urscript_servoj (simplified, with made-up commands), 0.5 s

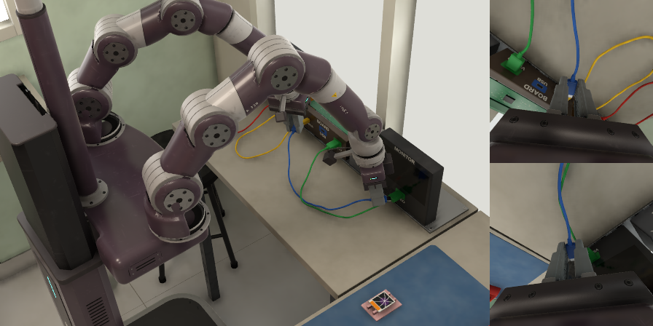R joints 17 35 11 99 -9 25 26, 491 -334 879, 15 -11 -98, 59 81 0, 16. L joints -28 34 24 79 -12 35 69, 504 -13 878, 19 4 -98, -52 85 -7, 16. Torso joints 661. Base. Camera -346 -1136 2051, 39 63 -68, 81 -58 -7
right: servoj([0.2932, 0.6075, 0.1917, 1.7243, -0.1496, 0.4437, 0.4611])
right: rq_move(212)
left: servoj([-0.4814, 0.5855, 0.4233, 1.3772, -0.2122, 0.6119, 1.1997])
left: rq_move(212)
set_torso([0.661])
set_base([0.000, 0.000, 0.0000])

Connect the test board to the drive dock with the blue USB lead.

right: servoj([0.2011, 0.5868, 0.1963, 1.7511, -0.0376, 0.4238, 0.1019])
right: rq_move(255)
left: servoj([-0.4152, 0.5545, 0.4258, 1.4280, -0.0995, 0.5481, 0.6981])
left: rq_move(255)
set_base([0.000, 0.000, 0.0003])
